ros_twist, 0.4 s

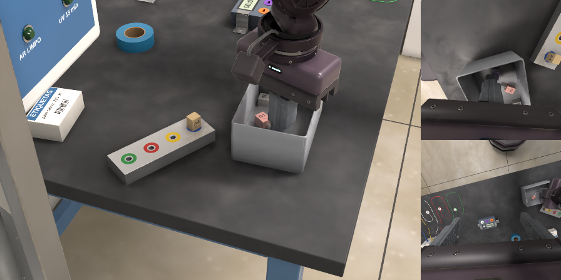R 582 -235 323, 0 0 -100, 0 100 0, 110. L 595 16 28, 1 0 -100, 98 -18 1, 0. Camera 391 552 517, 37 -65 -66, -87 -48 -1

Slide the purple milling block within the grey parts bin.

right_twist: {linear: {x: 0.000, y: 0.000, z: 0.000}, angular: {x: 0.00, y: 0.00, z: 0.00}}
right_gripper: {position: 0.110}
left_twist: {linear: {x: -0.013, y: -0.011, z: 0.000}, angular: {x: 0.00, y: 0.01, z: 0.68}}
left_gripper: {position: 0.000}
